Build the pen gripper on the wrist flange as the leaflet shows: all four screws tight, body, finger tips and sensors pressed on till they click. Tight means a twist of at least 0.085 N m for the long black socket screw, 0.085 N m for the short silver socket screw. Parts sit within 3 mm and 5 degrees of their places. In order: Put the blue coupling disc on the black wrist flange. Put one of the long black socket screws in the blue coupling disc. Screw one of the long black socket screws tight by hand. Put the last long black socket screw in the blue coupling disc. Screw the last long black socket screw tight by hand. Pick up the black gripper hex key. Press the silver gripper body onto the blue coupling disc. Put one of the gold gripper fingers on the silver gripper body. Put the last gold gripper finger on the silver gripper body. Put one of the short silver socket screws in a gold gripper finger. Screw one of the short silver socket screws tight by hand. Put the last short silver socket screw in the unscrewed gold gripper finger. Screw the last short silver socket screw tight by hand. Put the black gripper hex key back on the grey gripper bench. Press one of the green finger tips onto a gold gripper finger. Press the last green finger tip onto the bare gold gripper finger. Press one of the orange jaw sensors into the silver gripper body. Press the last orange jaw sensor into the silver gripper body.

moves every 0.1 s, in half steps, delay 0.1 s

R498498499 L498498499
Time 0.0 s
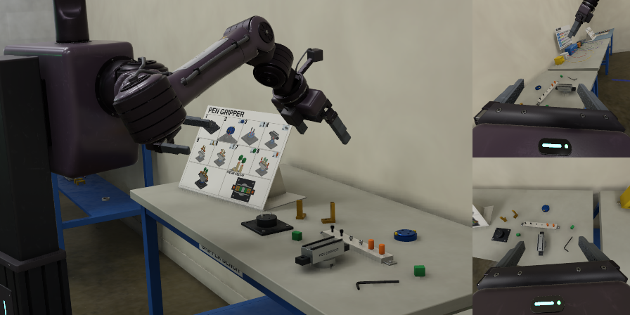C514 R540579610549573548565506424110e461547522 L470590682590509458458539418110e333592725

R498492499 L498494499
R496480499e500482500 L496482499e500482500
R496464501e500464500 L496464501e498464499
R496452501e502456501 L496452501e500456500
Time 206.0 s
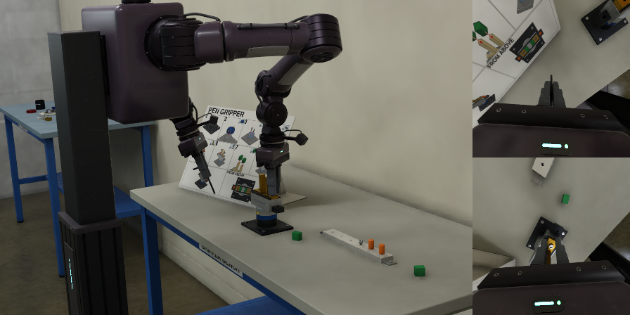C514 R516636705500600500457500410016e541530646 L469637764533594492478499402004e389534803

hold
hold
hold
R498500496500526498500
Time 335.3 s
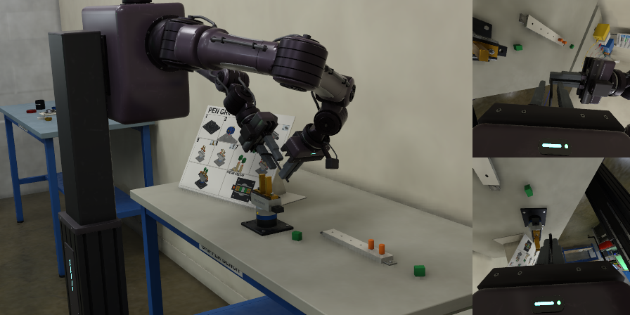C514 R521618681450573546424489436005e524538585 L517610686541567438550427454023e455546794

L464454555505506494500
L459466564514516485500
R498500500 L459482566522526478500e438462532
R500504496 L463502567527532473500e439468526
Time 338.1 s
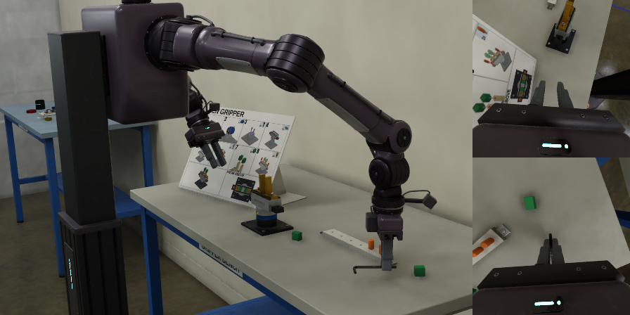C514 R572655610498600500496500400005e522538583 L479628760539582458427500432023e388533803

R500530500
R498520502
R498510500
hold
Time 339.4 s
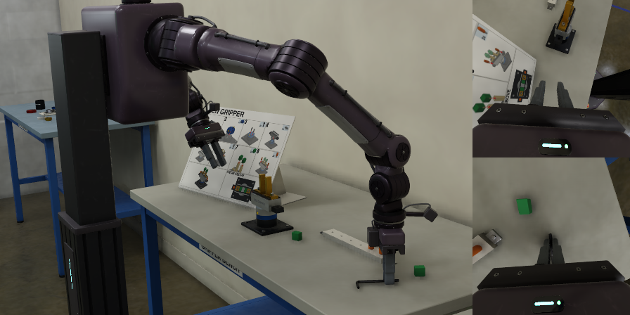C514 R573662609500600500498500400005e524541585 L479628760539582458427500432023e388533803

R498498500
hold
hold
hold
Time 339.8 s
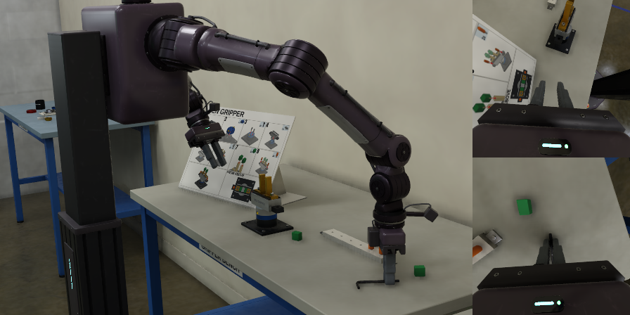C514 R573662609500600500498500400014e524541585 L479628760539582458427500432023e388533803

hold
hold
R498494500
R498486500
R493472507502496496526
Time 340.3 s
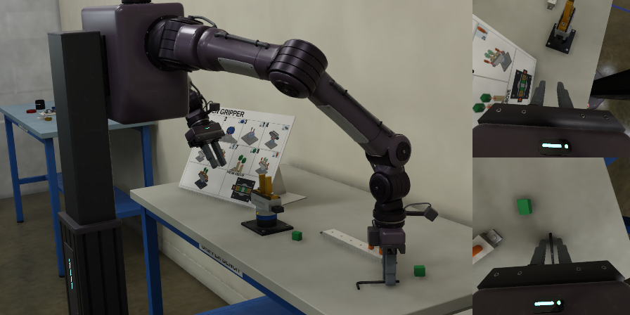C514 R573661609500600500497500400022e524541585 L479628760539582458427500432023e388533803

R484454518505490494500
R472448535507486493500
R460458554509480489500
R451472565509478487500
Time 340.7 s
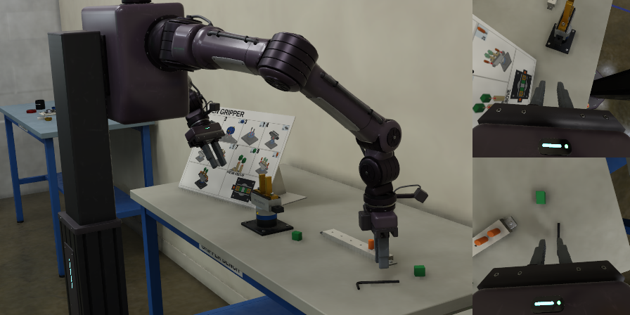C514 R569652615504600505506504400030e518537579 L479628760539582458427500432023e388533803

R449478569509478487500
R449482569509478487500
R446486571510478485500
R444488571508478485500
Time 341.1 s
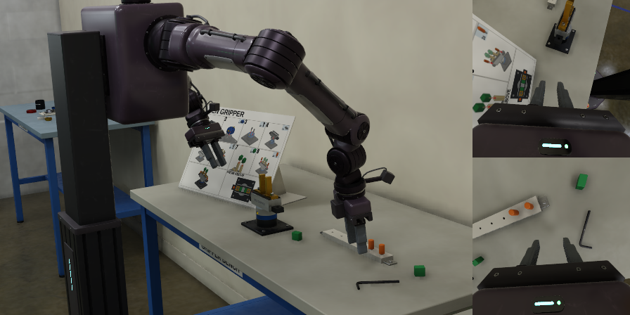C514 R558647630513598513524509403048e512534573 L479628760539582458427500432023e388533803

R444490573507480487500
R444490573507480487500
R444490573508480485500
R446492573506480483500e519506514
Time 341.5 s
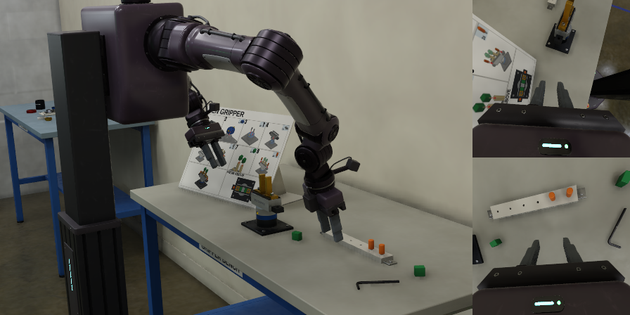C514 R547646644520596520538511408048e511535573 L479628760539582458427500432023e388533803

R446494573506480484500e526510521
R448494573506480483500e528516523 L498500500
R448496571506480483500e531520529
R451498569506480483500e535524536
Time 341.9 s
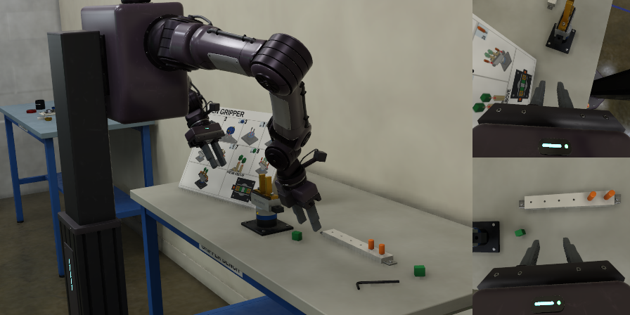C514 R534644663530591529555508417048e516537576 L479628761539582458427500432023e388533803

R455502570504480482500e536536544
R463508563504482482500e533538546
R475514552504486484500
R488516537501490488500
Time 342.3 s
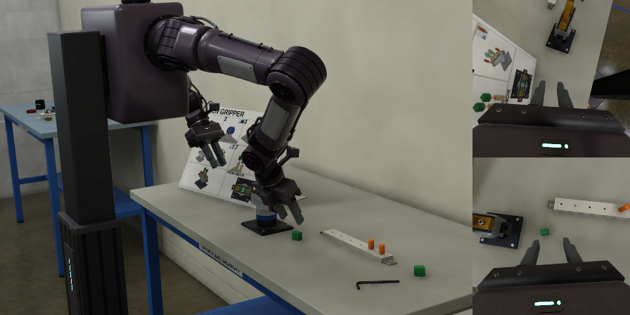C514 R526645676536586535566503425048e523544586 L479628761539582458427500432023e388533803

R498516522
R503514508502498498500
R502508502
hold
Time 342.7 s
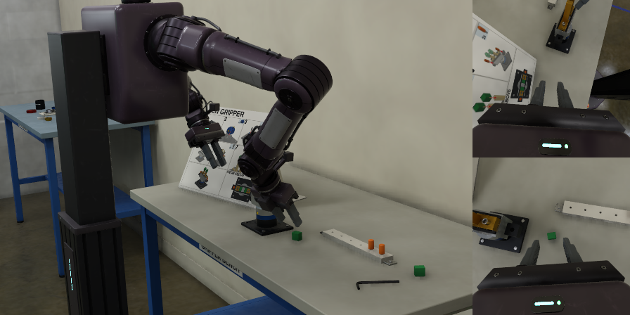C514 R525649682539584538569500428048e527549592 L479628761539582458427500432023e388533803

hold
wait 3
R500500496
hold
hold
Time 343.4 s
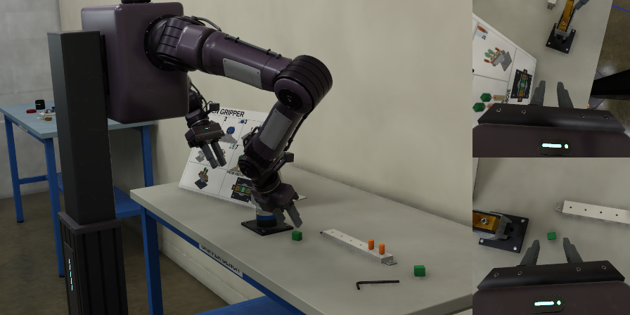C514 R525649682539584538569500428048e527549592 L479628761539582458427500432023e388533803

hold
R502508500500496500500
R508520505500494500500
R513532511500492500500
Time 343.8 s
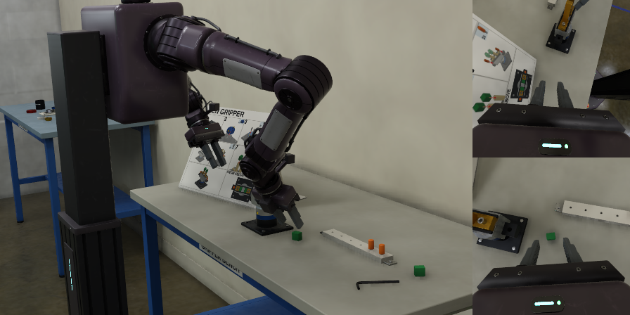C514 R526650682539584538570500429048e527549592 L479628761539582458427500432023e388533803

R516540516500492500500
R515534514500494500500
R509524511
R503514506
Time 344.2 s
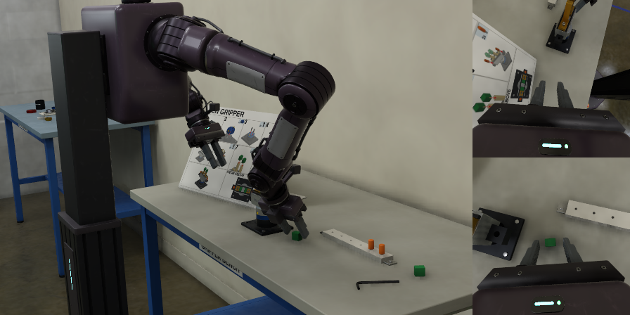C514 R529658685536584540574500433048e529553597 L479628761539582458427499432023e388533803

R500504502500500500460
R500500498500500500460
R500500498500500500460
hold
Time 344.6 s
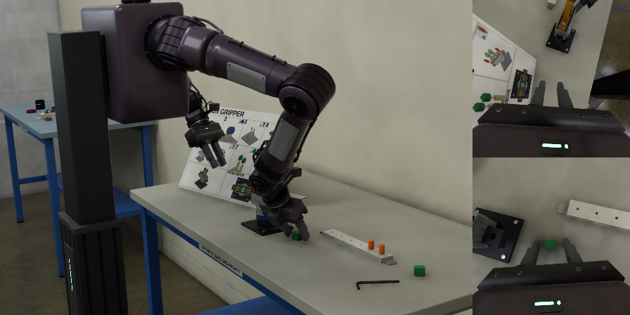C514 R530660686536584540574500433048e529554599 L479628761539582458427500432023e388533803

R498498500500500500460
R498498500500500500471
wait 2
R500498498
R500490498
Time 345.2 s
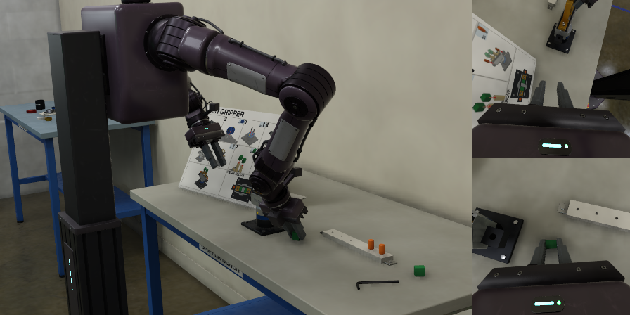C514 R530660686536584540574500433022e529554599 L479628761539582458427500432023e388533803

R498478500500498500500
R491458505500482500500
R486438515500466500500
R481428526500456500500
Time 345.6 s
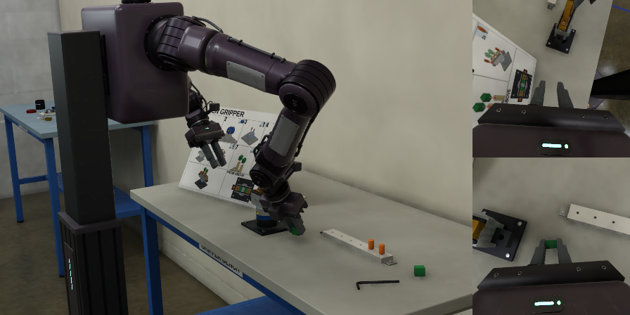C514 R529655687534584542578500437022e529551596 L479628761539582458427500432023e388533803

R474428534500448500500e507454493
R472430539500446500500
R472430541500446500500
R467432543500444502500
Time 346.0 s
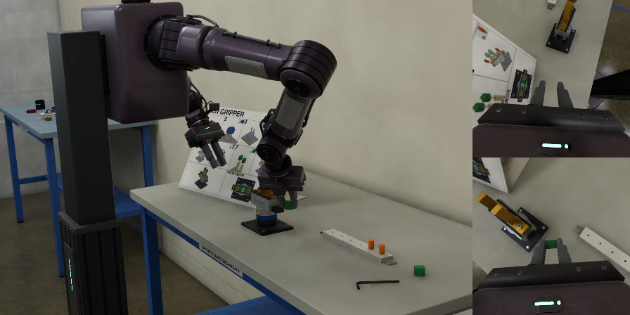C514 R525641693519584551594499465022e530541593 L479628761539582458427500432023e388532803

R465432545500444502500
R467434543500446500500
R468442541500446500500
R470454537500448500500
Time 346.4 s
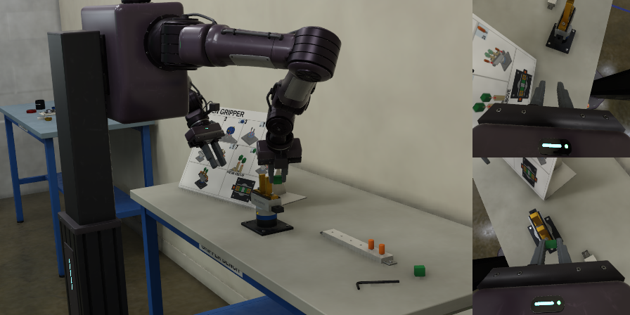C514 R518624704494584554599500512022e533534598 L479628761539582458427500432023e388532803

R474470534500452500500e524476555
R484496520500468500500e518488544
R491518507500484500500
R494518499
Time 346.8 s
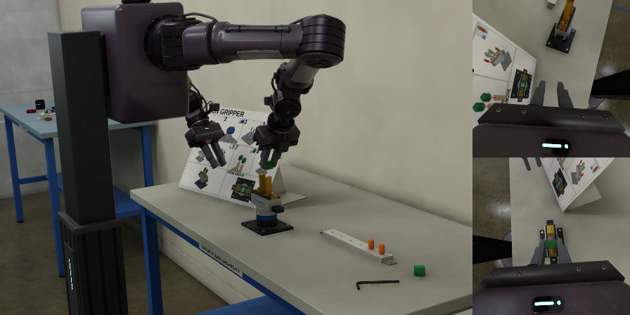C514 R512618711476584548590500545022e538530609 L479628761539582458427499432023e388533803

R498508498
R500502496
hold
hold
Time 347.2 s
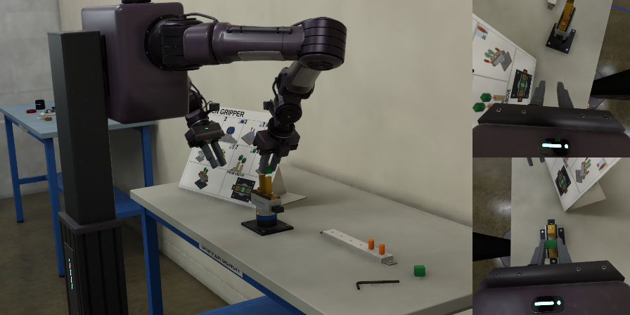C514 R512621711475584548588500547022e539531610 L479628761539582458427500432023e388533803

hold
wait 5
R498502498
R498506498
R498508496500502500500
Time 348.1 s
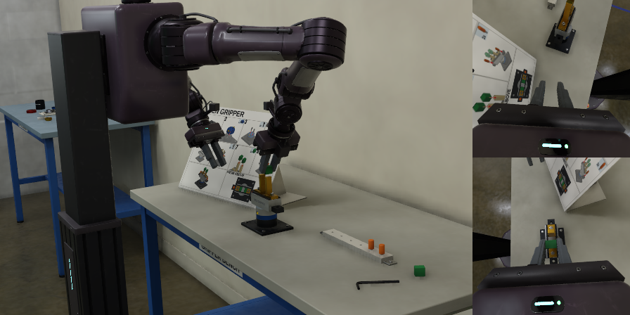C514 R512621711475584548588500547022e538531610 L479628761539582458427500432023e388533803

R500508496
R500508498
R498508498
R498506498
